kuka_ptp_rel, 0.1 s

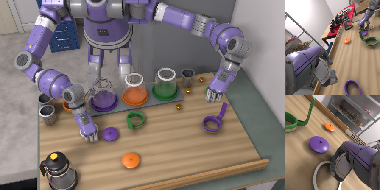R joints 86 25 -73 89 41 -59 35, 578 1 9, 1 1 -100, 87 50 1, 0, tips 17 36 106, 19 53 108, 6 44 72, -10 40 64. L joints 98 70 -43 63 98 -84 -45, 531 498 233, 0 0 -100, -82 58 0, 10, tips 18 -30 106, 18 -65 108, 6 -44 74, -10 -40 66. Torso joints 399. Base. Camera 1328 247 1125, -67 -2 -74, -3 100 0

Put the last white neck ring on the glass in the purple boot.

R: PTP_REL {A1 0.86, A2 0.26, A3 0.58, A4 1.12, A5 0.81, A6 -1.46, A7 0.03}
R: SET_index({index_x 0.6, index_y -1.5, index_z -0.4})
R: SET_middle({middle_x 0.0, middle_y 0.0, middle_z -1.1})
R: SET_ring({ring_x 0.0, ring_y 0.0, ring_z -1.9})
L: GRIP(10.0)
